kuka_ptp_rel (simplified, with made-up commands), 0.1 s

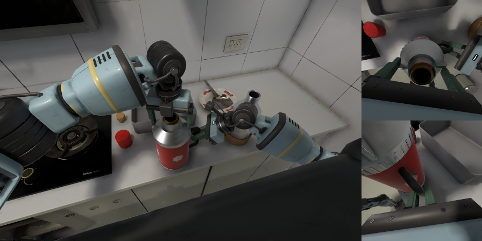R joints 36 45 -33 111 -110 60 -29, 457 -171 101, 31 64 -71, 90 -44 0, 14. L joints 96 -1 -80 79 -100 98 55, 445 -77 224, 0 -1 -100, -40 -91 1, 103. Torso joints 489. Base. Head -16 49. Camera 125 -21 609, 63 -18 -76, -27 -96 0

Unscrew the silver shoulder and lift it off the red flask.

R: PTP_REL {A1 -0.06, A2 -0.04, A3 -0.05, A4 -0.10, A5 -0.01, A6 -0.04, A7 -0.06}
R: GRIP(0.0)
L: PTP_REL {A1 -0.78, A2 -0.14, A3 0.80, A4 0.14, A5 -1.07, A6 0.75, A7 11.15}
